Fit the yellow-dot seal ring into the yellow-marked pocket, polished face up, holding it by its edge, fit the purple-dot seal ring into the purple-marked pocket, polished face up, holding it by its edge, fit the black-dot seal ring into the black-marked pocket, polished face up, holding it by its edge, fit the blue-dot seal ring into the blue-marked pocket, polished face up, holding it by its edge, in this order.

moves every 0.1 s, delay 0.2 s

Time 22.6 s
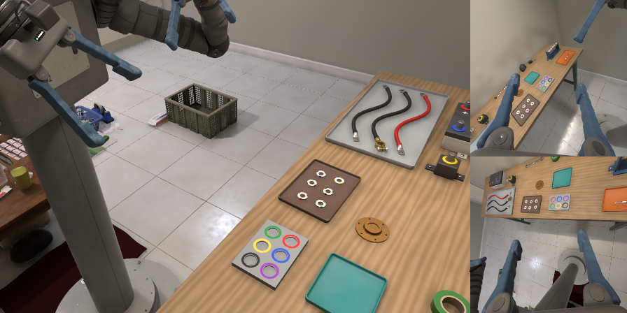C536 R453572378559579515472538412124e385566305 L482561437515545412409542506124e482602540

hold
L506502499
L515505498500499500500
L528511496500496502500
L538516494500493504500
L545522493500489505500e494511499
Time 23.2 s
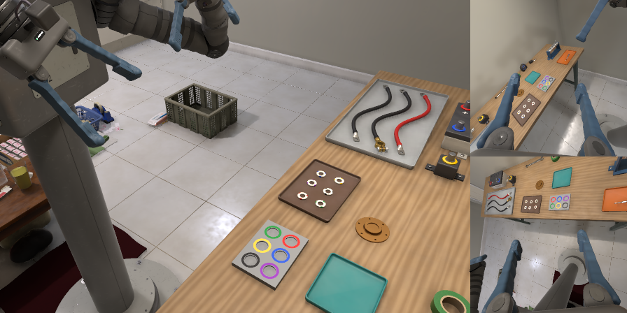C536 R453572378559579515472538412124e385566305 L485562437515545412409542506124e482603540

L549525493501485506500e495512496
L548528493501482507500
L546528494501480508500
L542529494501479509500
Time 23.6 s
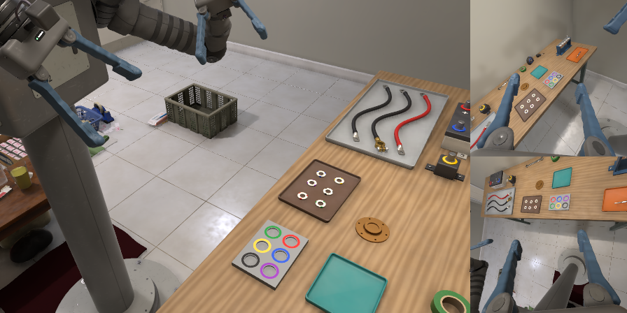C536 R453572378559579515472538412124e385566305 L500570434523546415407536494124e480606540

L540529495501479509500
L538529495500479509500
L537529496500479509500e503496499
L536529496501480509500e506488503
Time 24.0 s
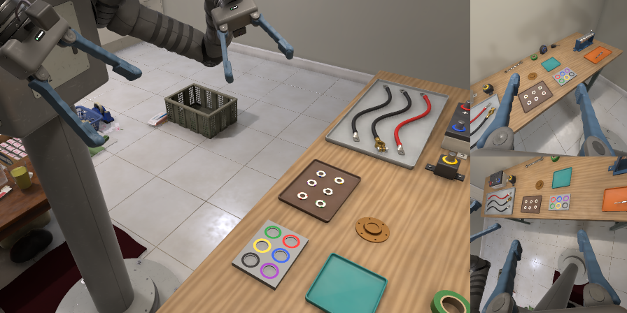C536 R453572378559579515472538412124e386566305 L515580432538551423408525472124e479609538

L535529497501480508460e509482506
L534531496501480508460e510482502
L534532497501479508460e510483498
L534532496500480509500e513479497
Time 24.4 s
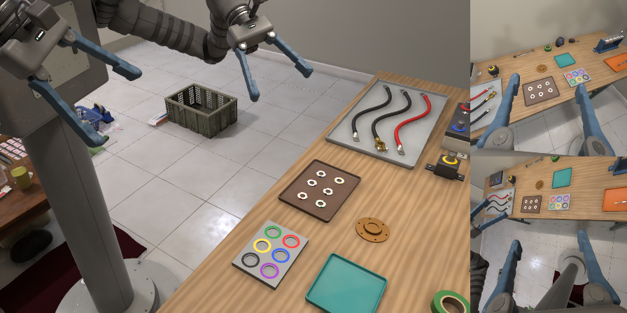C536 R453572378559579515472538412124e386566305 L527590430549556433415516450124e481606538

L534534496500480509500e515470498
L534536497501480509460e517463498
L534538497501480509460e517463494
L535540497501481508462e516470487
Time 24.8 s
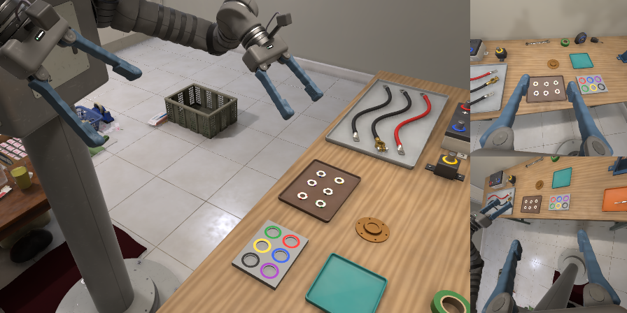C536 R453572378559579515472538412124e386566305 L539602429557562447428508431078e485599537

L536543497500482508500e513479481
L535545497500485507500e510489478
L532544496500488506500e507498478
L526539496500492504500e504502481
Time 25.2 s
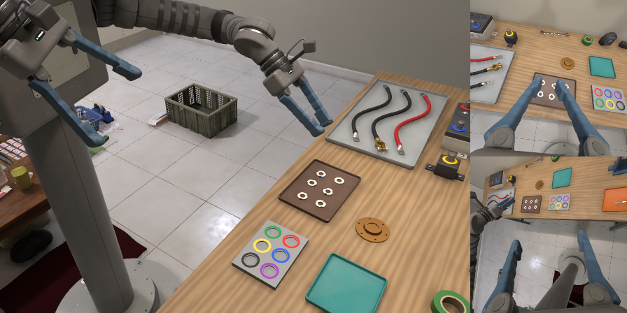C536 R453572378559579515472538412124e386566305 L552617428561569461445502417030e491588533

L520531497500495502500e503500486
L512522498e502499492
L506513499500499500500
L502506499
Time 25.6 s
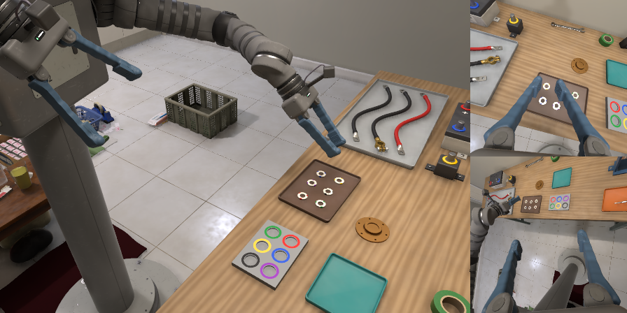C536 R453572378559579515472538412124e386566305 L561630427561572468453500411030e493588526

hold
hold
hold
L503505497503501504500
L506510495505502509500
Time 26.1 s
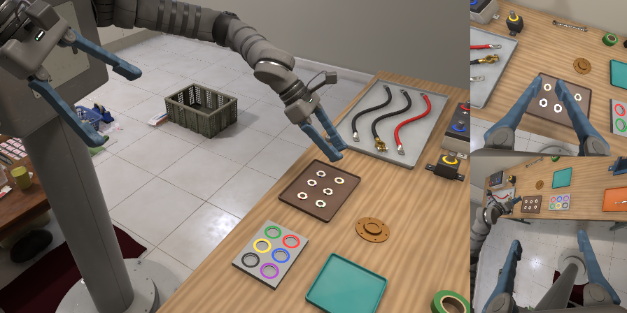C536 R453572378559579515472538412124e385566305 L562632426562572468454500411030e493588526

L508513494508503513500
L506512495510504516500
L504512497511505518500
L503511497511505518500
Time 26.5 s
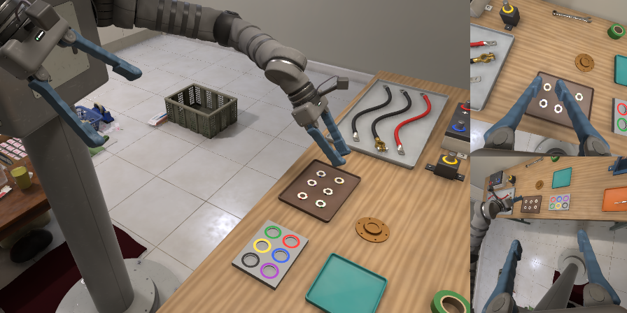C536 R453572378559579515472538412124e386566305 L564636425553580472452501412030e494586521

L503511498511505518500
L502511498511504518500
L501512498511504518500
L501513498510504517500
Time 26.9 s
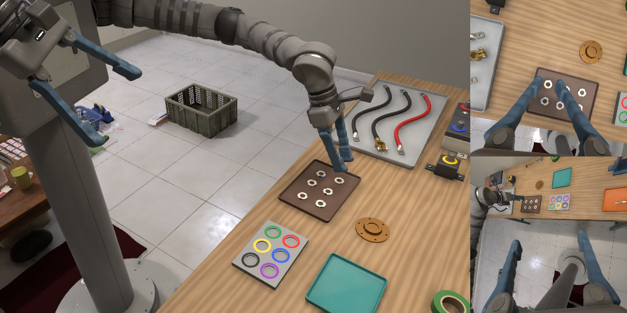C536 R453572378559579515472537412124e386566305 L565640424532593481446501416030e497580507

L501515499509504514500
L500516499507503510500
L500513500504501506500
L500509501502500502500
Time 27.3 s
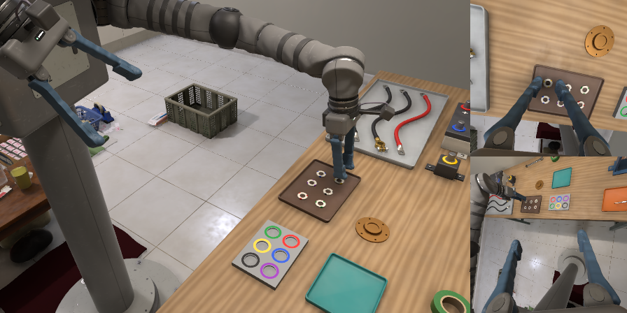C536 R453572378559580515472537412124e386566305 L566645423512599491442500419030e495575487

L501505501
hold
hold
hold
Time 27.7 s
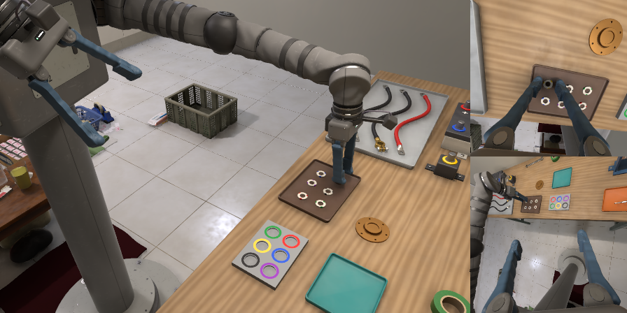C536 R453572378559579515472538412124e386566305 L565648423509599493441500419030e492575477

L500505500
L501510500
L500512500
L500510499
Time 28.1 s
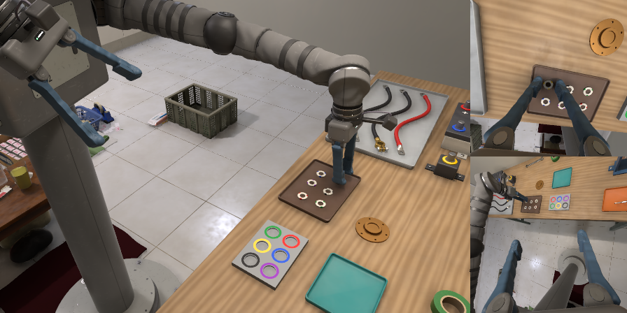C536 R453572378559579515472538412124e385566305 L566648423509599493441500419030e492575477

hold
hold
hold
L501502500
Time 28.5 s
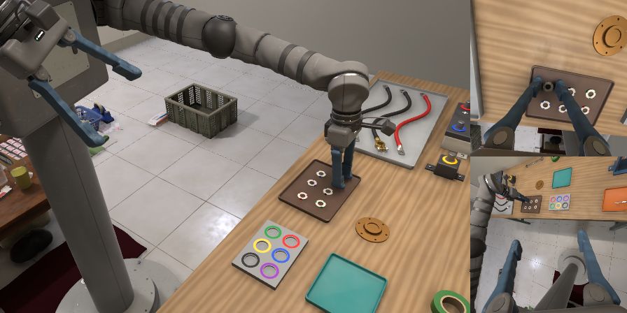C536 R453572378559579515472538412124e385566305 L566651423509599493441500419030e491576475

L501502500500500500490
L501502500500500500490
L500502500500500500490
hold
hold
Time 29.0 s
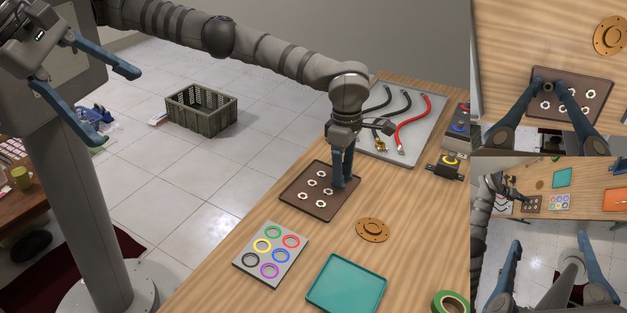C536 R453572378559579515472538412124e385566305 L566651423509599493441500419030e491576474

L500502500500499500497
hold
hold
L500501500500500500500
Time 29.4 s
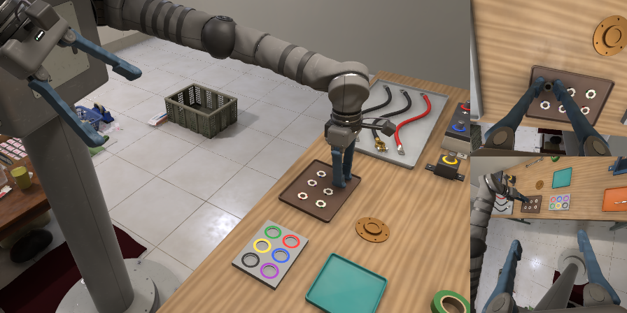C536 R453572378559579515472538412124e385566305 L566651423509599493441500419021e491576474

L500498500
L500495500
L501491500
L501489501
hold
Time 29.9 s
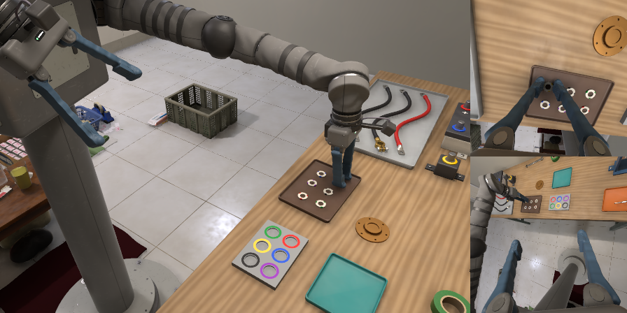C536 R453572378559579515472538412124e385566305 L566651423509599493442500419021e491576474

L500496501
hold
hold
L496498495498500497500
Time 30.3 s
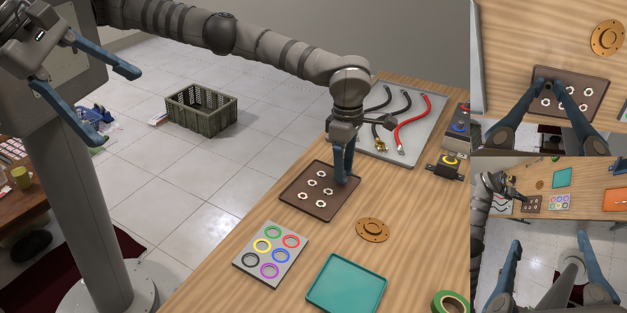C536 R453572378559579515472538412124e385566305 L566648423509599493442500419021e492575476

L492495490495500493500
L485493483491500488500
L479492476488500484500
L473492468486500482500
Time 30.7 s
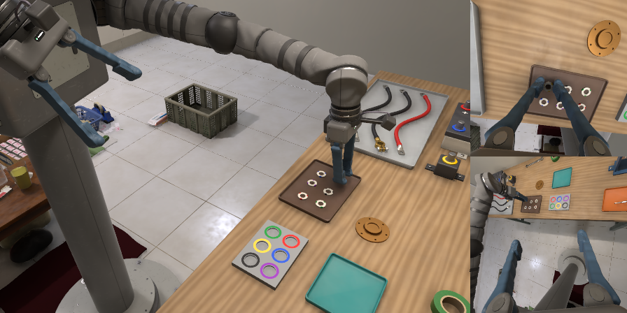C536 R453572378559579515472538412124e385566305 L565648422513599492442501419021e494576482

L468492464485501481500
L466492461485501480500
L465493461485501480500e496517519
L464494460486500483500e498508507
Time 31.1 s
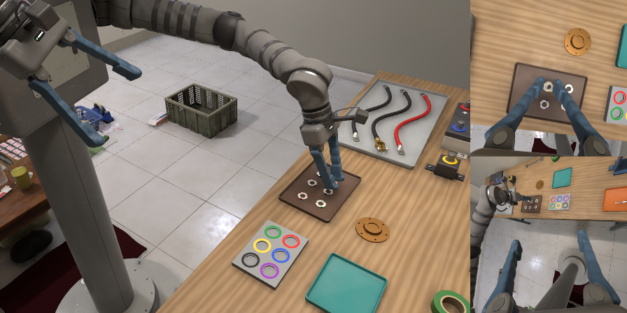C536 R453572378559579515472538412124e385566305 L557645412533592478442501419021e496581500

L464495461488500486500e501497497
L463496462494501493500e503484480
L463498463501501502500e504472465
L464500464507500511500e501468451
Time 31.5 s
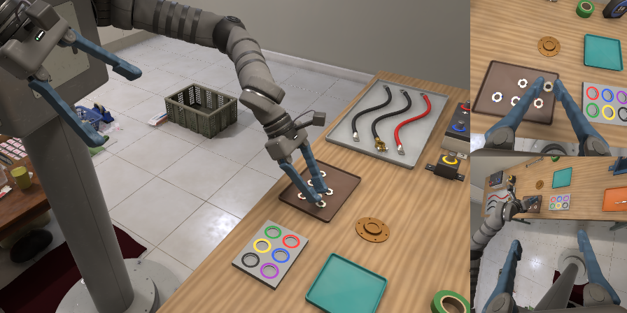C536 R453572378559579515472538412124e385566305 L544642399552578464442500419021e495585504

L463501465511500517500
L462503466514500519500
L461504466515500520500
L463506468515500520500
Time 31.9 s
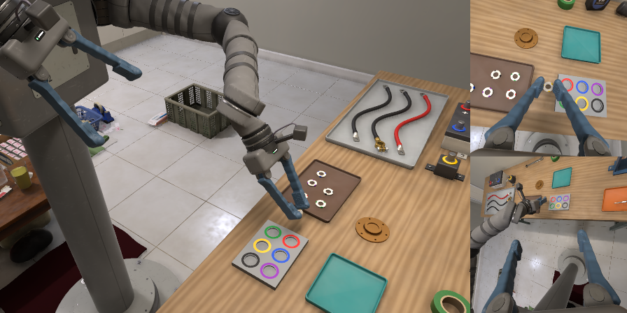C536 R453572378559580515472538412124e386566305 L532642386546583467442500419020e496576490

L467508472514500520500
L475509480512500518500
L483509487510500516500
L491508494507500511500
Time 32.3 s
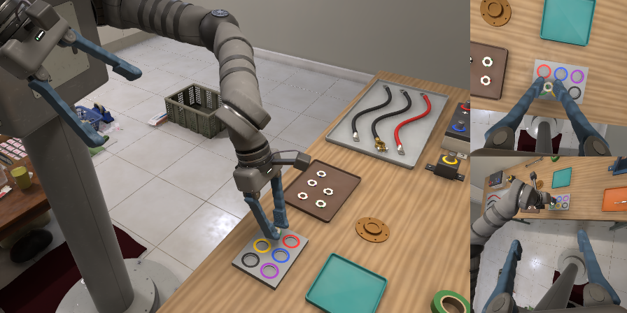C536 R453572378559580515472537412124e386566305 L519645375524596483442501419020e489572468

L496507498
L499505500
hold
hold
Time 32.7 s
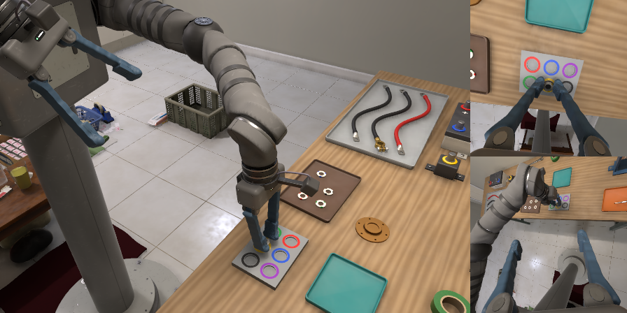C536 R453572378559579515472538412124e386566305 L514647372509599493441499419020e481572455

hold
L499502500
L498504499
L498505499
L499504499500500500505
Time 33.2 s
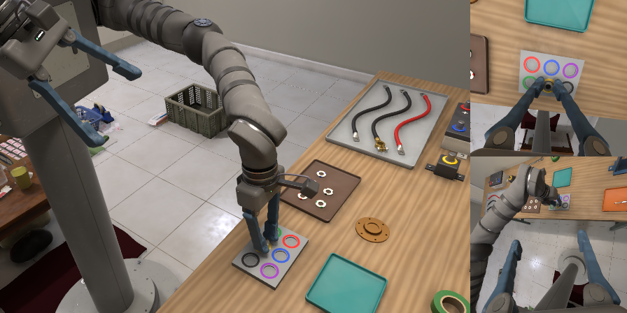C536 R453572378559579515472538412124e385566305 L514648372509599493441500419020e481572455

hold
hold
hold
hold
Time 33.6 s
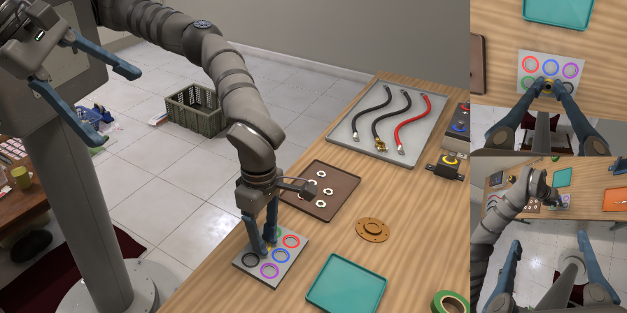C536 R453572378559579515472538412124e385566305 L514650371509599493441500419022e481573454

hold
L503494502498500496500
L506488506495499491505
L512482513491498486500
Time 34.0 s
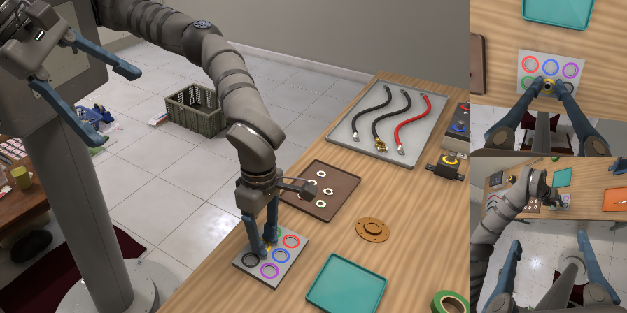C536 R453572378559579515472538412124e385566305 L514650371509599493441500419026e481573454

L517482521488498483500
L522483528487497482500
L525487532487497482500
L527489534487496481500
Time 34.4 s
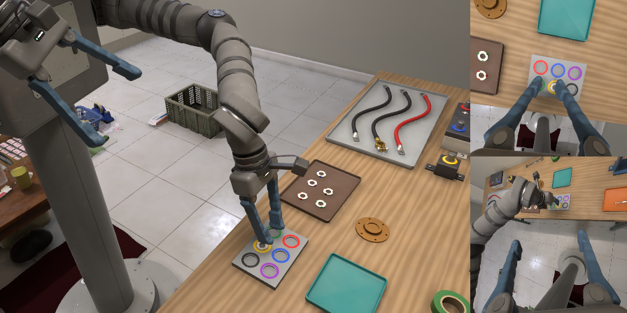C536 R453572378559579515472538412124e385566305 L518644376526595483443501418031e489571467

L527492535488496481500
L526494536489496483500e510497549
L526496537492496487500e507496543
L526499538497496496500e505494536
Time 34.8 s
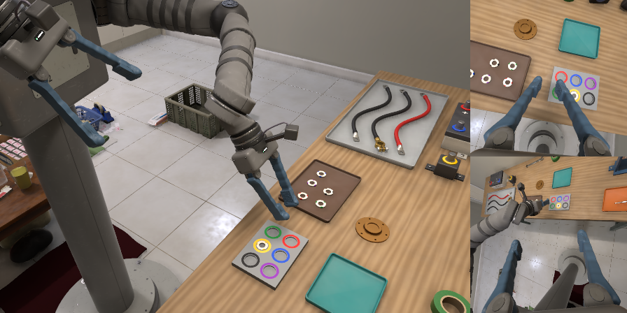C536 R453572378559579515472538412124e385566305 L527640388548583471447500415031e496571487

L526501538503496505500
L525503538507496512500
L524505539510496517500
L523507539511496520500
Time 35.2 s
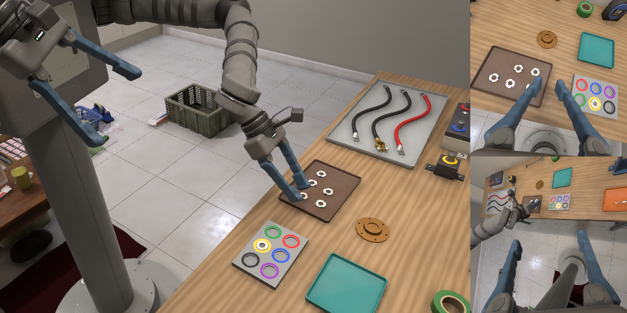C536 R453572378559579515472538412124e385566305 L537640401553580471451500413031e498569501

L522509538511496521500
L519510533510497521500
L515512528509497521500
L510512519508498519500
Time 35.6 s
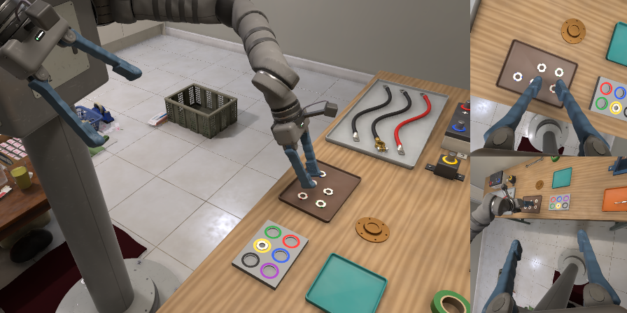C536 R453572378559579515472538412124e385566305 L545643415534593484456501410031e498566504

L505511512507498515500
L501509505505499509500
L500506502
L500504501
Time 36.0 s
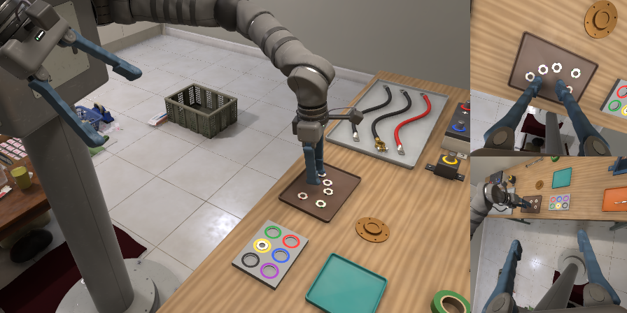C536 R453572378559579515472538412124e386566305 L548647421513599493458499409031e498567497

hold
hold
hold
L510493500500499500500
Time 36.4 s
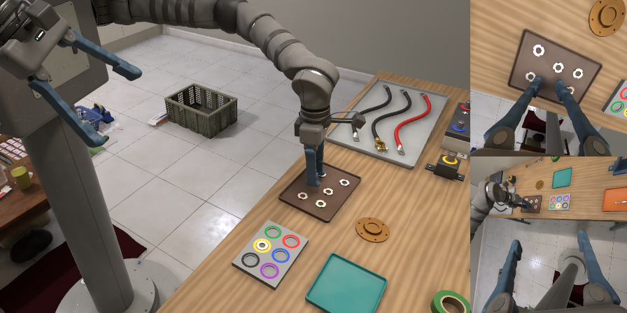C536 R453572378559579515472538412124e386566305 L548648422511599495458500409031e497567494

L521487500500497499500
L536487499499496499500
L544494499499496499500
L541503500500496499500
L530509500500496499500
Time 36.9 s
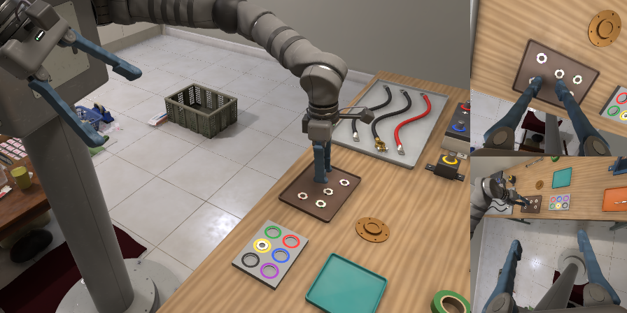C536 R453572378559579515472538412124e386566305 L554645422512599495461500408031e497566490

L516510500500497498500
L508509500
hold
hold
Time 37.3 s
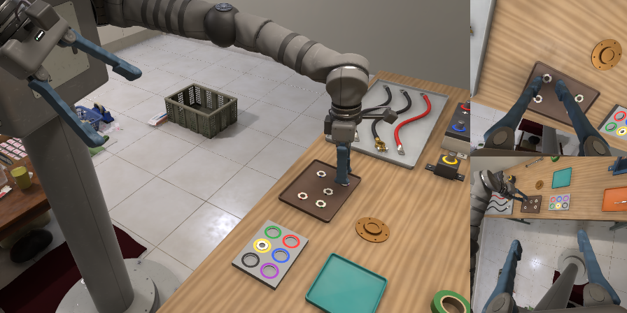C536 R453572378559579515472538412124e386566305 L566647422512599495465499406031e493570476

hold
L500501500
hold
hold
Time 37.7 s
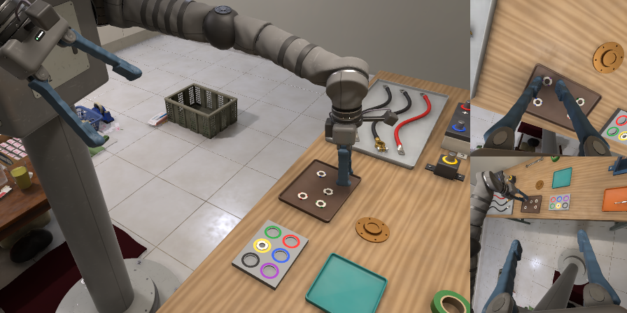C536 R453572378559579515472538412124e385566305 L566648422513599495465500406031e492571475

hold
L503501500499501499495
L506503500499503498500
L506506500
L503509500
L501509500
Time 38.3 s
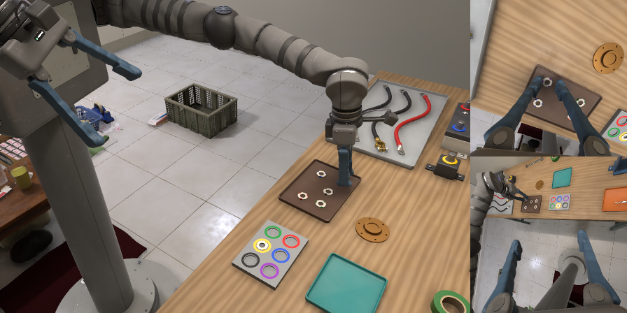C536 R453572378559579515472538412124e385566305 L567648422514599494464500407028e492571475

L501507501500500499500
L500504500
L500502500
hold
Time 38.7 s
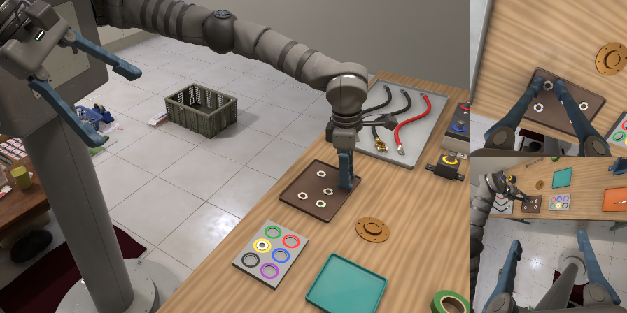C536 R453572378559579515472538412124e385566305 L568651422515599494463500407026e492573474

L500501500500500500494
hold
hold
hold
hold
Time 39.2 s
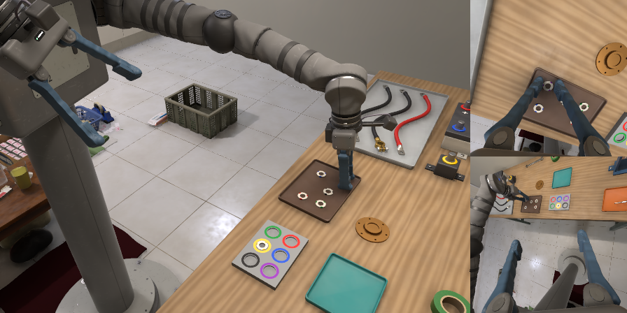C536 R453572378559579515472538412124e385566305 L568651421516599494463500407025e492573475

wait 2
L499500501
L498499502
L496499503
L494499504
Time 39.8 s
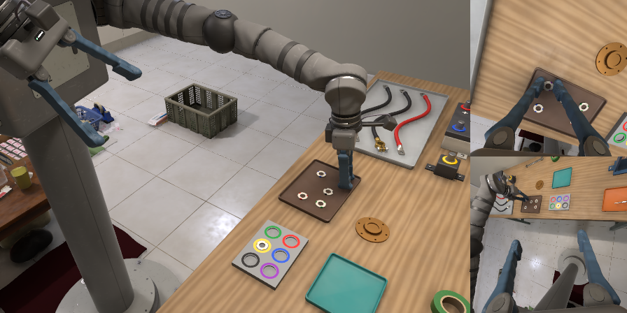C536 R453572378559579515472538412124e385566305 L568651421516599494463500407020e492573475

L494499504
L495499504
hold
L498500501
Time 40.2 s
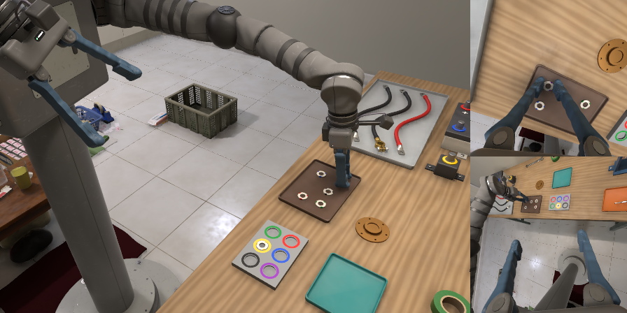C536 R453572378559579515472538412124e385566305 L566651423516599494463500407020e494572481

hold
hold
hold
L500500500500500500505
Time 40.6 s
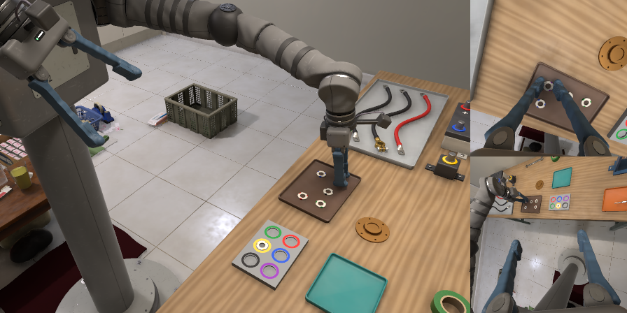C536 R453572378559579515472538412124e385566305 L565651423516599494463500407020e495572483

hold
hold
hold
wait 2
L501500500501500502500
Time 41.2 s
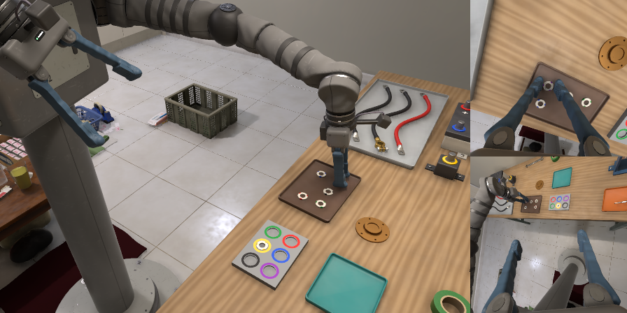C536 R453572378559579515472538412124e385566305 L565651423516599494463500407025e495572483

L502500499501500504500
L501501499501500504500
L500502499501500503500
L500503500
hold
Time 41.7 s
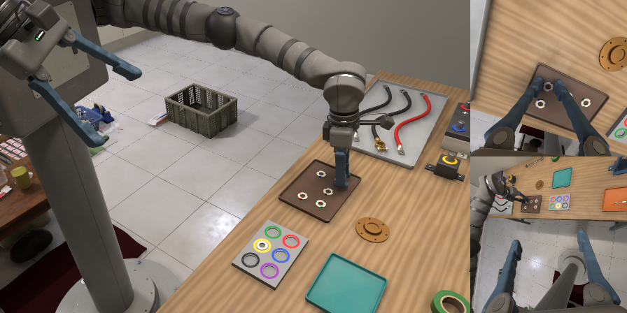C536 R453572378559579515472538412124e386566305 L566651423512599495463500407025e493573477

hold
hold
L500502500500500500493
hold
